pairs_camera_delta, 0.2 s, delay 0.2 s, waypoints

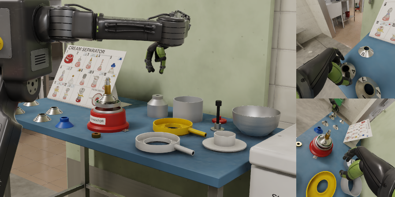R 31 -114 1792, -1 98 21, -69 -16 70, 38, tips 15 20 124, 24 74 125, 6 73 125, -10 40 66, -21 39 59. L -661 12 2107, 43 83 37, 36 22 -91, 27, tips 17 -18 107, 16 -76 107, 6 -44 74, -10 -40 66, -21 -39 60. Base. Camera 524, 1 -98 -22

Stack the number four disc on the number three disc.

R: position x=+0 y=+0 z=+0 grip=+1 thumb thumb_x=+0 thumb_y=+0 thumb_z=+0 index index_x=+0 index_y=+0 index_z=+0 middle middle_x=+0 middle_y=+0 middle_z=+0 ring ring_x=+0 ring_y=+0 ring_z=+0 little little_x=+0 little_y=+0 little_z=+0 | L: position x=+0 y=+20 z=+4 grip=-1 thumb thumb_x=+0 thumb_y=+0 thumb_z=+0 index index_x=+0 index_y=+0 index_z=+0 middle middle_x=+0 middle_y=+0 middle_z=+0 ring ring_x=+0 ring_y=+0 ring_z=+0 little little_x=+0 little_y=+0 little_z=+0 | base forward=+0 left=+0 turn_left=+0.0
